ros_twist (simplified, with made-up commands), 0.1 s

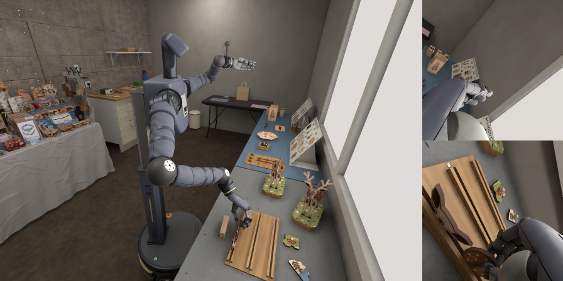R 421 -427 59, -9 -46 -88, 98 -18 0, 0, tips 17 42 122, 21 58 123, 4 56 121, -12 66 122, -28 67 109. L 514 291 669, 96 -25 -14, -25 -97 0, 96, tips 15 12 123, 21 -106 124, 4 -106 125, -13 -107 122, -28 -104 102. Base. Camera 300 -1036 744, -2 90 -43, 100 4 3

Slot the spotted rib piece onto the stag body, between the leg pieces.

right_twist: {linear: {x: 0.054, y: 0.011, z: 0.083}, angular: {x: 0.00, y: 0.00, z: 0.26}}
right_gripper: {position: 0.000}
right_thumb: {thumb_x: 0.000, thumb_y: 0.000, thumb_z: 0.000}
right_index: {index_x: 0.000, index_y: 0.000, index_z: 0.000}
right_middle: {middle_x: 0.000, middle_y: 0.000, middle_z: 0.000}
right_ring: {ring_x: 0.000, ring_y: 0.000, ring_z: 0.000}
right_little: {little_x: 0.000, little_y: 0.000, little_z: 0.000}
left_twist: {linear: {x: 0.000, y: 0.000, z: 0.000}, angular: {x: 0.00, y: 0.00, z: 0.00}}
left_gripper: {position: 0.096}
left_thumb: {thumb_x: 0.000, thumb_y: 0.000, thumb_z: 0.000}
left_index: {index_x: 0.000, index_y: 0.000, index_z: 0.000}
left_middle: {middle_x: 0.000, middle_y: 0.000, middle_z: 0.000}
left_ring: {ring_x: 0.000, ring_y: 0.000, ring_z: 0.000}
left_little: {little_x: 0.000, little_y: 0.000, little_z: 0.000}
cmd_vel: {linear: {x: 0.000, y: 0.000}, angular: {z: 0.00}}
